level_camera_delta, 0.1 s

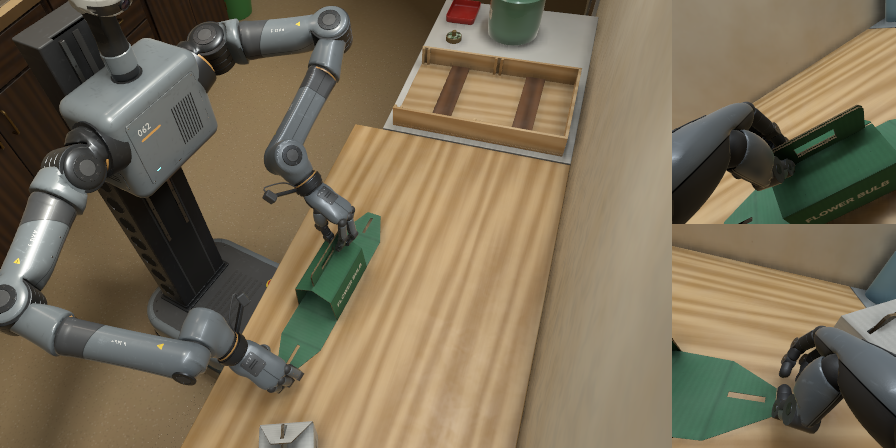R -204 1066 483, 19 93 31, 75 7 -66, 2, tips 18 32 107, 25 57 108, 6 44 74, -13 41 66. L -90 979 737, 1 98 -20, -89 10 44, 0, tips 17 -39 122, 24 -55 124, 6 -56 123, -14 -43 56. Base. Camera 1859, -7 78 63, 100 9 0

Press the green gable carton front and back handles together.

R494511486497496504501t500500501i500502501m500500501r500500501 L501475500502504503501t502491497i499507497m500502499r500500500 B500500500
